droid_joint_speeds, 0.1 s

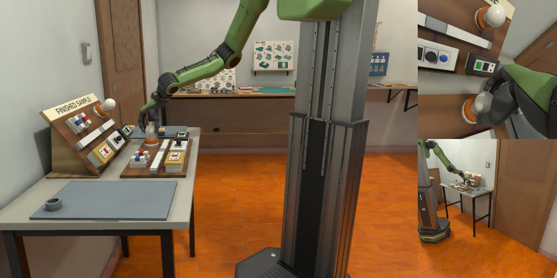R joints -9 37 81 -63 80, 367 -510 882, -1 0 -100, 33 -94 0, 51, tips 15 14 124, 24 80 125, 7 80 126, -10 40 66. Torso joints 910. Base. Camera 901 622 1200, -57 -77 -28, -80 60 -1

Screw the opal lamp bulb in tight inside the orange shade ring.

[-0.44, 0.19, 0.09, 1.21, -0.92, 0.47, 0.000, 0.000, 0.000, 0.000, 0.000, 0.000, 0.000, 0.000, 0.000, 0.000, 0.000, 0.000, 0.000, 0.000, 0.000, 0.00]
